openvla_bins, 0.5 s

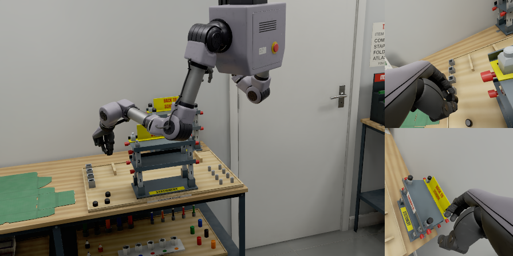R 68 -255 2364, 4 95 31, -76 -17 63, 38, tips 15 20 124, 23 73 125, 5 73 126, -11 40 66, -27 38 59. L -366 101 1959, 10 95 30, 62 18 -77, 14, tips 15 -30 124, 22 -60 125, 5 -59 125, -12 -42 56, -28 -39 52. Base. Camera 1738, -4 -95 -31

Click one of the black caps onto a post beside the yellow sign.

128 128 128 128 128 128 102 128 128 128 128 128 128 128 128 128 128 128 128 128 128 128 181 60 137 122 143 154 1 128 128 128 128 128 128 128 128 128 128 127 128 128 128 128 128 128 128
